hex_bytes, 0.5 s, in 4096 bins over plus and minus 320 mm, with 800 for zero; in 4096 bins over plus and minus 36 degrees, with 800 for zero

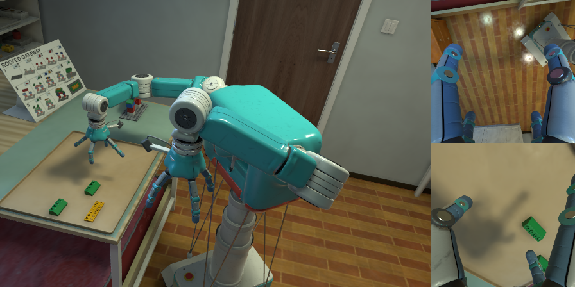R -343 829 1091, 1 100 1, -19 1 -98, 105, tips 0 -59 124, 96 0 109, 0 59 123, -96 0 109. L -4 522 565, 0 100 -1, -47 1 88, 126, tips 0 73 123, 73 0 123, 0 -73 123, -73 0 123. Base. Camera 1702, 8 55 83, 99 -14 0

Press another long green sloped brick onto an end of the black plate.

85DA318BF7FC7EF81F29D800800800800800800800800800800800800800800800800800800000800800800800800800800800800800800800800800800
